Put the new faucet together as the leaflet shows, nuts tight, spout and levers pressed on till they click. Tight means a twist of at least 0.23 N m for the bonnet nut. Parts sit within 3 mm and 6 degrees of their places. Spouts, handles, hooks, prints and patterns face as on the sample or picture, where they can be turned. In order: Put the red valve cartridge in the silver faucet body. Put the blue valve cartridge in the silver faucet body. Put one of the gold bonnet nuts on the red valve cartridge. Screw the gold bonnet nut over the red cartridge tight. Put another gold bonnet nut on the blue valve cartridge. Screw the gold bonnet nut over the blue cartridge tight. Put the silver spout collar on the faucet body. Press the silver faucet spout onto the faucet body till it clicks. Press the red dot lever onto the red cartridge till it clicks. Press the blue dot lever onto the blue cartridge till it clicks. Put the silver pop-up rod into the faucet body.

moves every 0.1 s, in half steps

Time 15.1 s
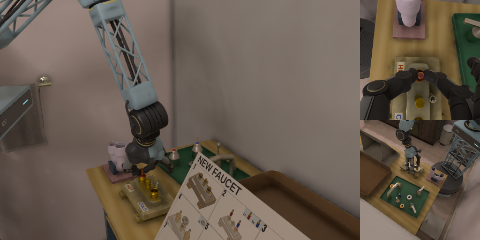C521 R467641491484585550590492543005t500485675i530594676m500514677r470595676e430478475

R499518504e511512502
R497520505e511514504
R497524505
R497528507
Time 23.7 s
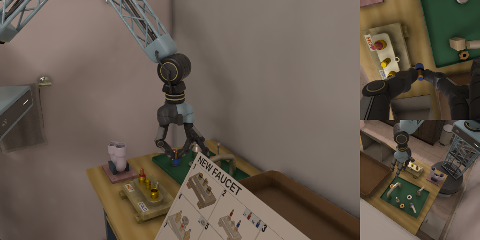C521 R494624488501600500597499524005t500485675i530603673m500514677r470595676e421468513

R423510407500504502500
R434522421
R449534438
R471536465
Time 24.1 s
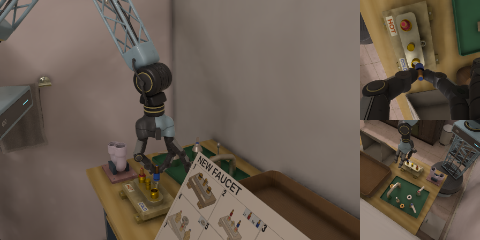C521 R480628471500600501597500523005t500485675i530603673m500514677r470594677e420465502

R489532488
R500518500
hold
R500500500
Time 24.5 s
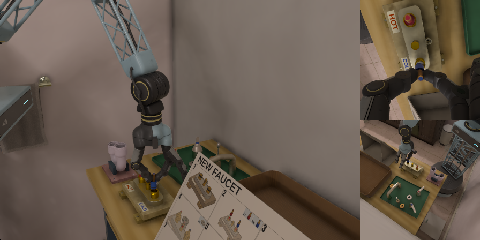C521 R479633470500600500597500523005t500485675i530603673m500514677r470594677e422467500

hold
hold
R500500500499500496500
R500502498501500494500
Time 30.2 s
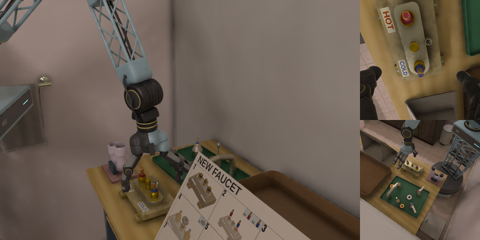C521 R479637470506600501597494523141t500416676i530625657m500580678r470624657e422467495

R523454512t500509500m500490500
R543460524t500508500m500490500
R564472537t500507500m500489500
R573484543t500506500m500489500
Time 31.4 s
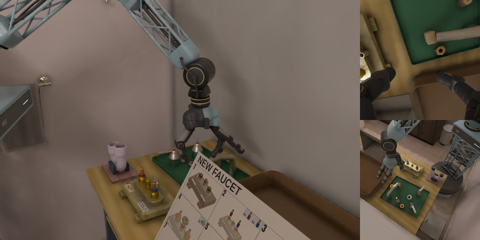C521 R520628493504600501597496525072t500443676i530625657m500538668r470625657e433482516

R571534539502498500500t500509498m500491492
R562552535t500510493m500497497
R543566524500498498500t500511488m500497499
R525568515t500511485m500497500
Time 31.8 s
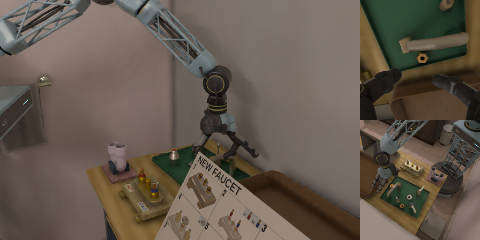C521 R532637500504600501596496526052t500456670i530625657m500531660r470625657e441495518

R512562508t500510488
R504552501t500510493e517534503
R500538500t500501502i500499500m500497499r500499501e511522502
R498524500t500501503i500497503m500490496r500495505e506512501
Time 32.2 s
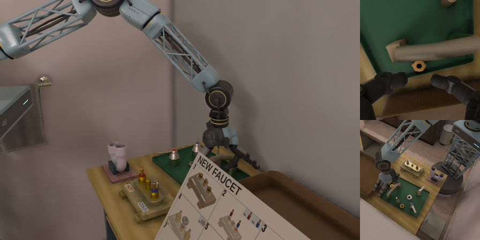C521 R534649501504600501596496526038t500467658i530624657m500528660r470624657e445503519

Rt500496500i500501499m500500501r500501500e504504499
Rt500501498i500501499r500501499
Rm500505502
R500500500t500502499
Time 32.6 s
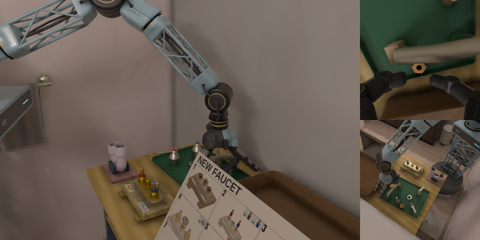C521 R534650501504600501596495526038t500466659i530622660m500527660r470622659e446504519

R500502498t500503499
R500514498t500504500i500505496r500504496
R500528498500502500500t500503500
R500544500500504500500t500502500i500504497
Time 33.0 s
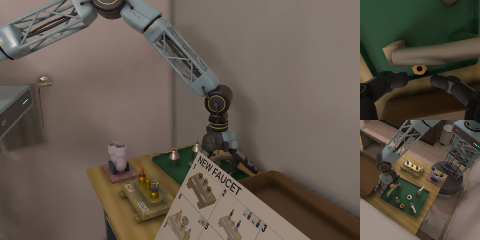C521 R534653501504600501597495526035t500469658i530624658m500528660r470622660e447506519

R502550500500504500500i500501499r500505496
R500542500
R500528498r500503497
R498514500
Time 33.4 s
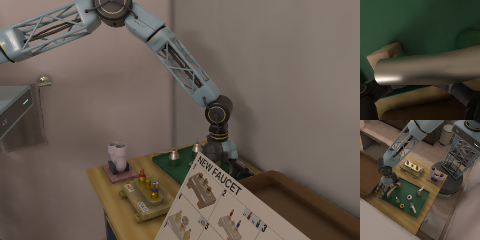C521 R534661501504600501597496524035t500470658i530623658m500528660r470625656e449511518

Ri500502498
hold
R500498500
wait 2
Rt500504500i500502498m500497500
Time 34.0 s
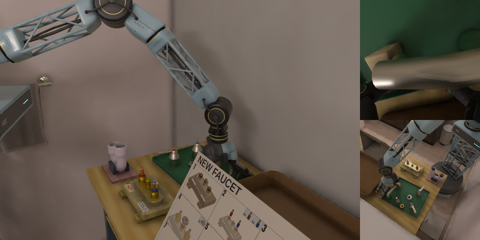C521 R534662501504600501597495524035t500470658i530623659m500528660r470625656e449512518

Rt500507500m500493500
Rt500510500m500490500
Rt500499499m500499499r500499501
Rt500501498i500501499m500495497r500497503
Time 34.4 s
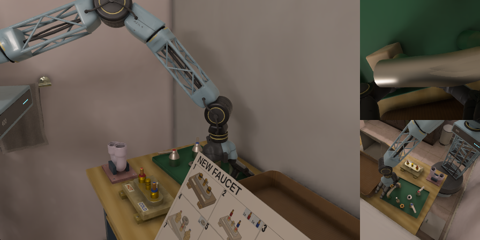C521 R534661501505600501597495524028t500473659i530622660m500525661r470625657e449511518

Ri500499501r500493506
Rt500503498i500498501m500495498
Ri500498502m500494498r500495504
Rt500504499i500497502r500494505
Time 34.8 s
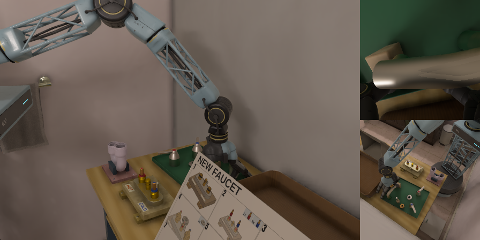C521 R534662501505600501597495524028t500473658i530619662m500524660r470618662e449512518

Ri500493505m500493497r500493505
Rt500505498m500492497
R500494500i500492505m500491497r500496503
R500480500t500506497i500492505m500490496r500494504
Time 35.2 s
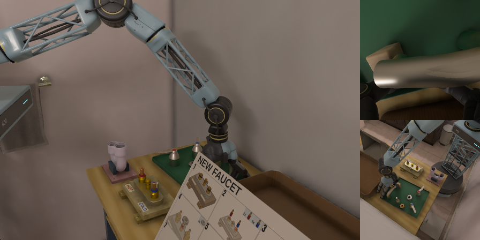C521 R534661501505600501597495524028t500473658i530611667m500524660r470612667e449511518

R498456500t500507497i500492505r500494504
R496428499500494500500i500492505m500488495
R489400498500488500500t500508497i500492505r500496502e468432502
R477382494500480502500i500492504m500487494r500495502e455414499
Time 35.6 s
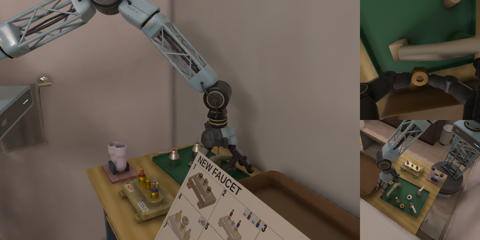C521 R532645501505600501595495530028t500473658i530602673m500524660r470605672e445502518

R452382493499474504500r500495503
R422398489499470504500i500496502r500494503
R393430486499468504500i500497501r500493503
R377464483499466504500i500497501r500496502
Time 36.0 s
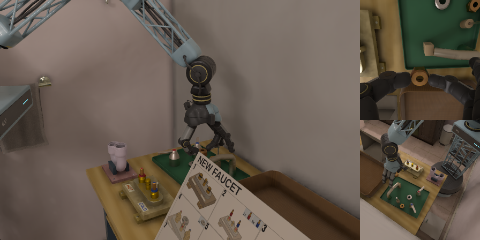C521 R515627499503600501587497549028t500473658i530596676m500524660r470597675e432480516

R366488481499466504500r500496502
R364500479499466504500e443434478
R362502480499468504500
R362504482496470503500
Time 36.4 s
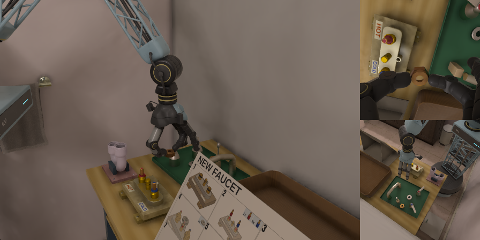C521 R487626495501600501573498568028t500473658i530595676m500524660r470595676e419466510

R372514482496476503500
R391526484499480504500
R425538490499488504500
R464540495500494502500
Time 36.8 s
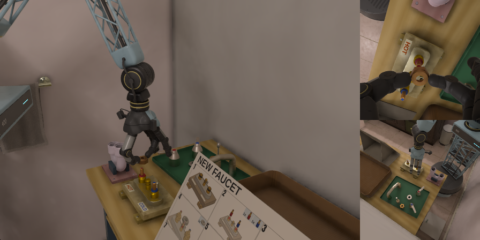C521 R469631492500600500564500577028t500473658i530595676m500524660r470595677e414460505

R490530500
R500514500
hold
hold
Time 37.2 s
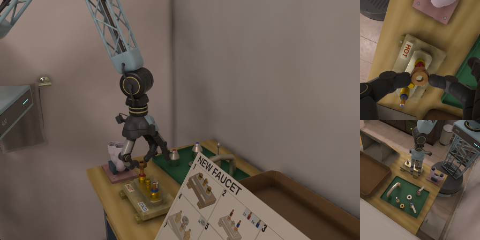C521 R467635492500600500564500577028t500473658i530595676m500524660r470595677e416462504

R500500500
R500502500
R500506500500500498500
R500508498501500496500
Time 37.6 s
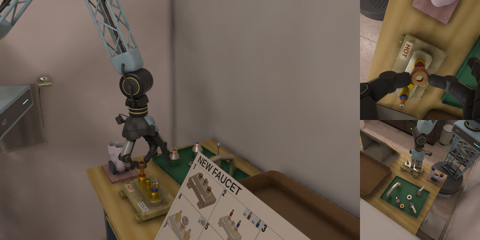C521 R467636492501600500564500577028t500473658i530595676m500524660r470595677e416462504

R500508498503500495500
R500508500503500495500
R500508500
R500508502502500498500
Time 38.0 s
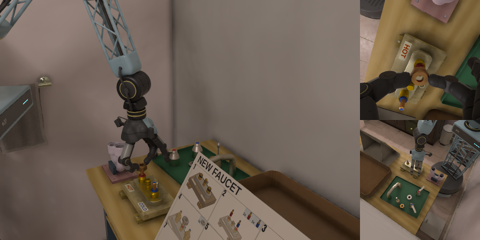C521 R467637492503600501564497577028t500473658i530595676m500524660r470595677e417463501

R500508500502500498500
R498510500
R500510500
R500510500
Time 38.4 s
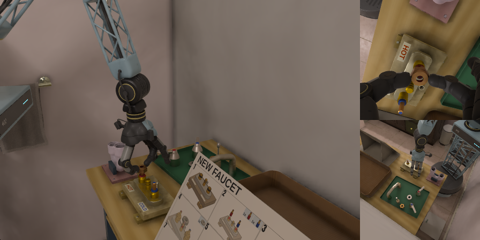C521 R467639492504600502564496577028t500473658i530595676m500524660r470595677e419464499

R500510500
R500510500
R500510500
R500510500
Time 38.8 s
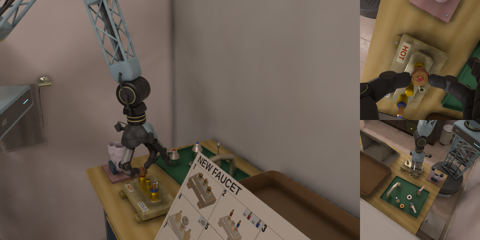C521 R467642492504600502564496577028t500473658i530595676m500524660r470595677e420465499

R500510500
R500512500
R500512500
R500510500
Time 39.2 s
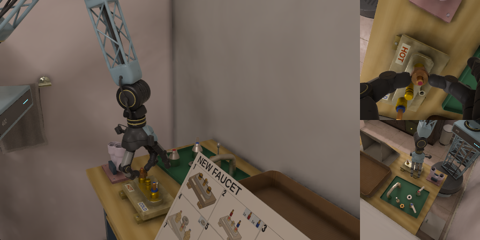C521 R467644492504600502564496577028t500473658i530595676m500524660r470595677e422467498

R500508500
R500510500
R500512500
R500500500
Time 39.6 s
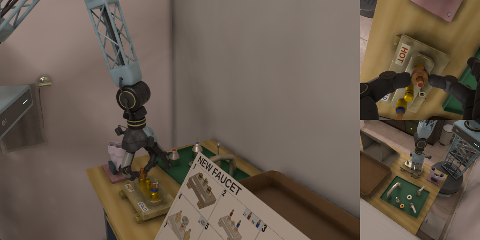C521 R467645492504600502564496577028t500473658i530595676m500524660r470595677e423468498

hold
R500498500
hold
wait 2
R500498500500538500500
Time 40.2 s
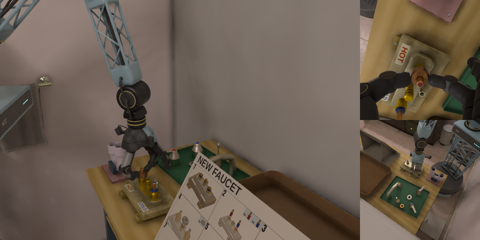C521 R467645492504600502565496576028t500473658i530595676m500524660r470595677e423467498

R500500500500576500500
R498500502500594500500
R498500502500594500500t500508496m500487494
R500500500500594500500
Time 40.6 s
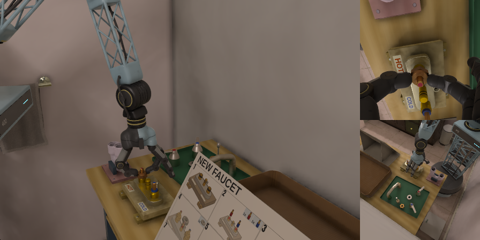C521 R467644492505600499598496519024t500475658i530595676m500522659r470595677e422468508

R500500500500594500500e498514576
R500500500500594500500
R500500502498588500500
R500500502498556500500
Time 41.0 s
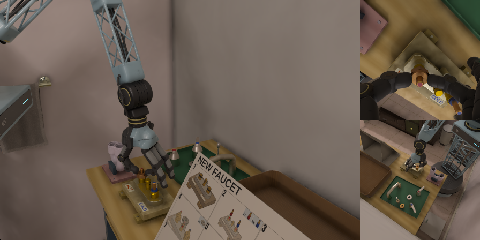C521 R467644492503600496590496457024t500475658i530595676m500522660r470595677e422471523

R500500502500522500500
hold
hold
hold
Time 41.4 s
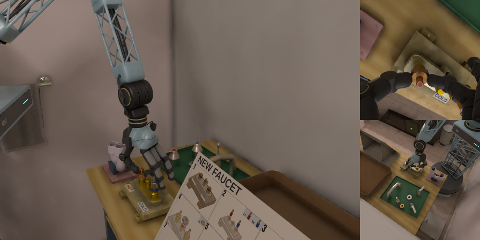C521 R467644492503600496588496453024t500475658i530595676m500522660r470595677e422472525

hold
R500500500503498504500t500504498m500494497
R500498500507492507500t500501500m500499500
R500500500507454505500t500499500m500501500
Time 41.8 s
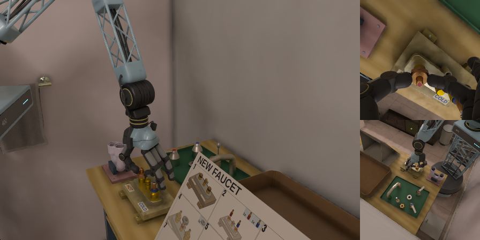C521 R467644492500600499590499457024t500475658i530595676m500522660r470595677e423472524

R500500500502414502500
R500500498500388500500t500498500m500501500
R500500500500382500500t500498500i500502499m500501500r500502499
R500500500502382500500t500495500i500504498m500505500r500504498
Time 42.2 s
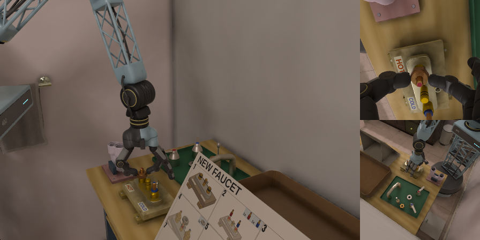C521 R467644492500600500594500534029t500472658i530595676m500524660r470595676e423470512

R500500498502382500500t500495500i500516491m500506500r500516491e500492445
R500500498500382500500t500496500i500520489r500517490
R500500500500382500500t500499500i500517490m500501500r500516490
R500498500500384500500i500512491r500515489
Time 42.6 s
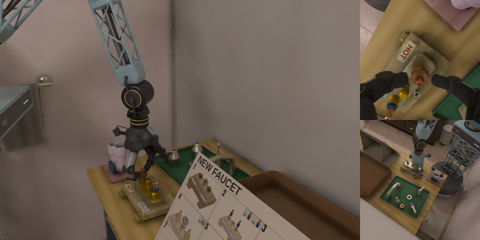C521 R467645492500600500536500593037t500468658i530615665m500529660r470613666e423468501

R500498498500390500500i500510492r500512491
R500498500500426500500r500509493
R500500500500470500500i500505496
Ri500502498
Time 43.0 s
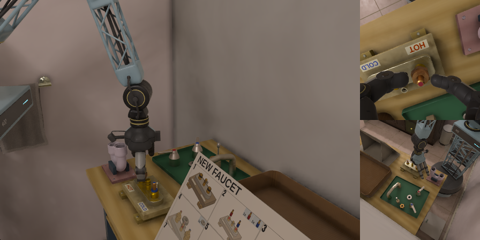C521 R467644492500600500493500600036t500469658i530623658m500529660r470625657e423468494

hold
Rt500502500i500501499m500499500
Rt500505500m500495500
hold
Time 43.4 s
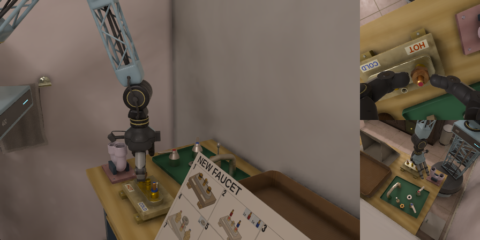C521 R467644492500600500494500600034t500470658i530624657m500527660r470625657e423468494

Rt500504500m500495500
Rt500503500m500499500
Rt500503500m500501500
Rt500499499i500500501m500498499
Rt500501498i500496504m500493497r500497502
Rt500504497i500493506m500488495r500493506
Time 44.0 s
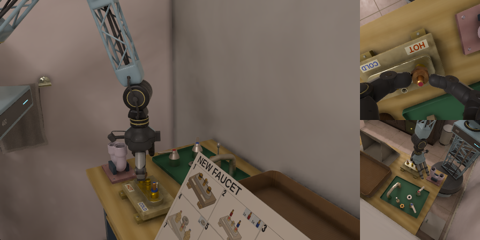C521 R467644492500600500494500600028t500474658i530624657m500525660r470624658e423468494

Ri500493506m500488495r500492506
R500500500502504500500t500506497i500492506m500487495r500492506
R500500500500542500500i500492506r500492506
R500500498500586500500t500507497i500492506r500492505
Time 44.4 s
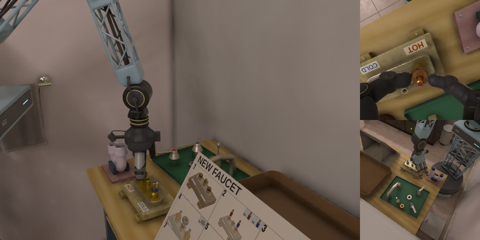C521 R467644492500600500505500600028t500473657i530615665m500524660r470614665e423468495

R500500500500612500500i500492505r500492505
R500500500500618500500i500492505r500492505e500504555
R500500500500620500500i500492505r500492505
R500502500498618500500i500492505r500492505
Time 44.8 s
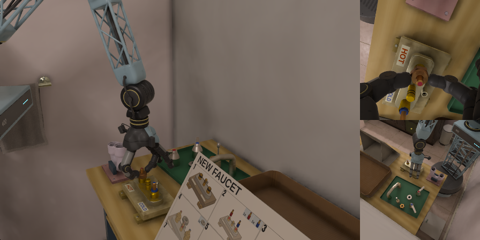C521 R467644492500600500577500564027t500473658i530605671m500524660r470605671e423469505

R498502500500618500500i500493504r500492504
R498502500500616500500e500514563
R498502500500614502500
R500502500498610502500r500497501
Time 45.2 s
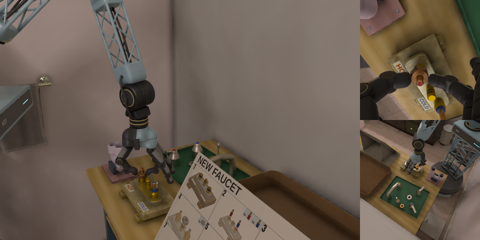C521 R467644492500600501599500486027t500473658i530599675m500524660r470597675e423471517

R500502500498576500500
R500502500500532500500
R500502500500506500500
hold
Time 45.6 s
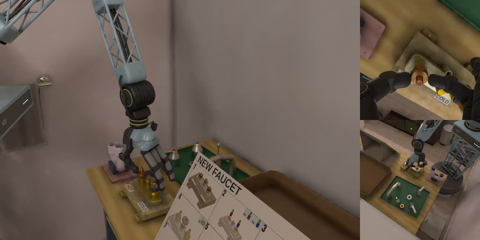C521 R467644492500600501588500452027t500473658i530599675m500524660r470595676e423472522

hold
R500500502t500506497i500499500m500490495
R500500502500490500500t500502499m500496498
R498500502500452500500t500499500i500501500m500501500
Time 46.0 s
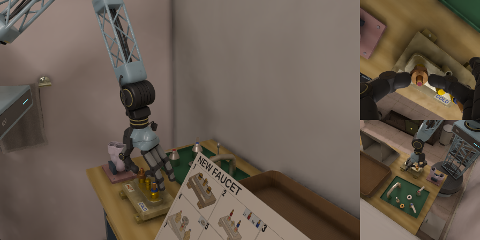C521 R467644492500600500589500454027t500473658i530597675m500524660r470595676e423472523

R498500500500412500500i500501500
R498500498500390500500t500498500
R500500498500384500500t500497500i500504498m500503500r500506497e503488442
R500500500502382500500t500496500i500513492m500505500r500515492
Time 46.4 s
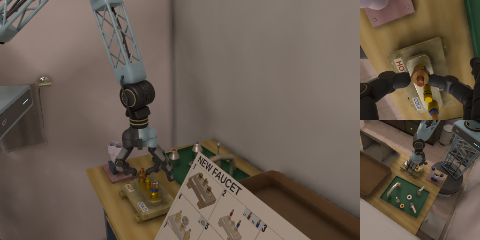C521 R467645492500600500599500513030t500472658i530599675m500525660r470595676e423470512

R500500500502382500500t500497500
R500500498500382500500i500512492r500513492
R500500500500382500500i500511491r500512492e500496455
R500500502500382500500i500511492r500512492
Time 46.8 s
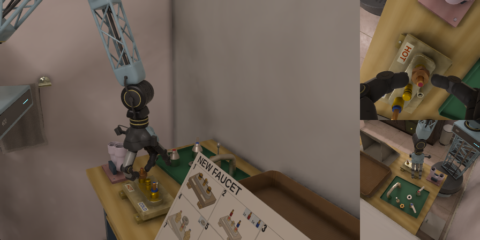C521 R467645492500600500546500589037t500469657i530614665m500529660r470612666e423468501

R500498500502388500500i500509493m500499500r500510493
R500498498502426500500i500506495r500507495
R500500500500470500500
Rt500501500i500502498r500502498
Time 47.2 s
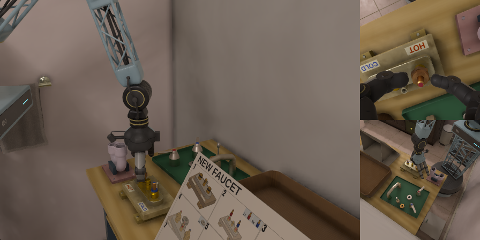C521 R467644492500600500493500600037t500468658i530623658m500528660r470623659e423468493

hold
Rt500502500m500498500
Rt500505500m500495500
Rm500495500
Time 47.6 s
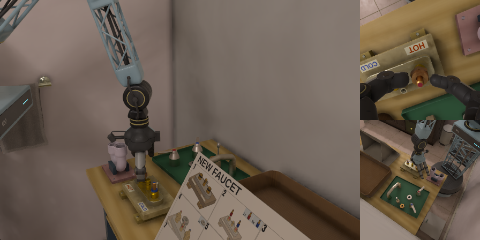C521 R467645492500600500493500600033t500470658i530625657m500527660r470622660e423468494

Rt500504500m500495500
Rt500503500m500495500
Rt500499500m500498499
Rt500502499i500496503m500494497r500501499
Rt500504497i500493506m500490495r500496503
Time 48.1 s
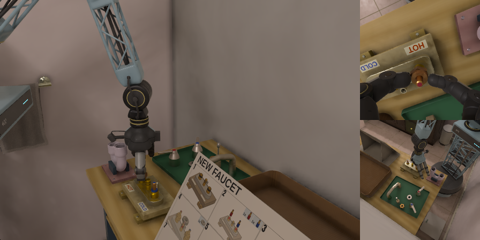C521 R467645492500600500493500600027t500473658i530624658m500523660r470622660e423468494

R500500498500506500500t500506497i500493506m500488494r500493506
R500500498500544500500t500507497i500492506m500487494r500492506
R500500498500586500500i500492506r500494504
R500500498500612500500t500507497i500492506r500495503e500502551
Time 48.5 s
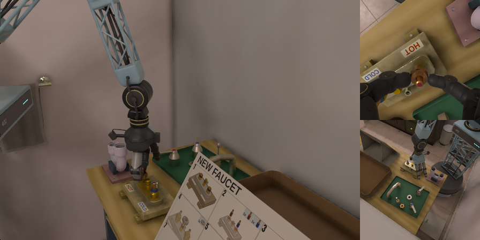C521 R467645492500600500523500597027t500473658i530614665m500523660r470612667e423468497

R500500498500620500500i500492505r500494504
R498500498500620500500i500492505r500492505
R498500498500618500500i500492505
R498500498498618500500i500492505
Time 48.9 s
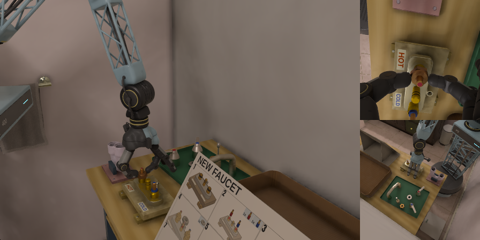C521 R467645492500600501588499547027t500473658i530605671m500524661r470604672e423469507

R498500498498618502500e499514567
R498502500500616502500i500496502r500498501
R498502500500610500500e498516564
R498500500500576500500
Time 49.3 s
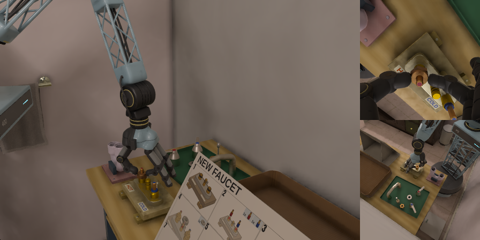C521 R467645492500600501594500467027t500473658i530599675m500523661r470602674e423472520

R498500500498534500500i500498501r500498501
hold
hold
Rt500506497m500488495r500499500
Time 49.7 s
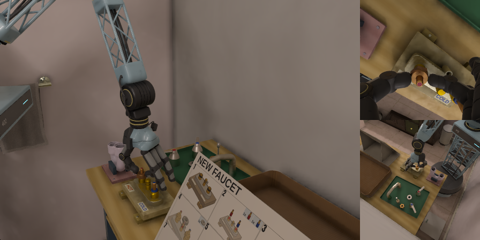C521 R467645492500600500588500452027t500473658i530597676m500523661r470600674e423473524

R498498500500490500500t500502499m500495498
R498500500500452500500t500499500i500501500m500501500r500501500
R498500500502412500500
R500500500502388500500t500498500
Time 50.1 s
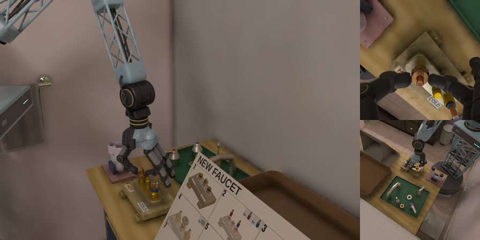C521 R467645492500600500598500482027t500473658i530598676m500524661r470601674e423471518

R500500500500382500500t500498500m500501500
R500500502500382500500t500497500m500503500
R500500502500382500500t500496500m500504500e502492449
R500500498502382500500i500501499m500504500r500501499
